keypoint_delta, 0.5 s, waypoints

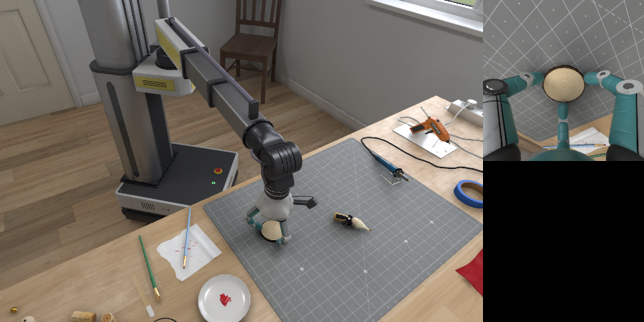R 92 673 489, 0 100 0, -56 0 -83, 62, tips 0 -42 141, 36 23 141, -28 16 134. Camera 1437, 1 66 75, 100 -2 0

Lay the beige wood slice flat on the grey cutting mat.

R498498501510500510496501490t500494507i507503506m495503507
